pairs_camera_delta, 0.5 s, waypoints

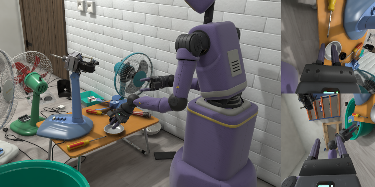R 9 -44 1469, -89 15 -43, -3 92 39, 45. L -135 156 1388, -57 69 44, -49 -72 49, 16. Camera 1053, 3 -92 -39

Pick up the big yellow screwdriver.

R: position x=+0 y=+0 z=+0 | L: position x=-71 y=+66 z=+29 rotation rx=-0.3 ry=-0.1 rz=+0.4 grip=-3
